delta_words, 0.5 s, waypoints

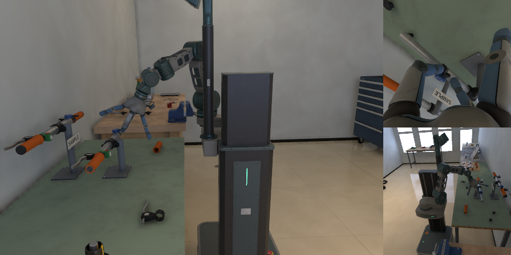R -319 331 1274, -50 87 -2, 3 0 -100, 28, tips 0 -24 157, 122 0 140, 0 23 157, -120 0 141. Base. Camera 496, -1 26 97, 100 2 0

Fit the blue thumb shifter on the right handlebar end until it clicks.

R right 8 up 14 open 1t500500500i502500498m500500500r496500497 B500500500
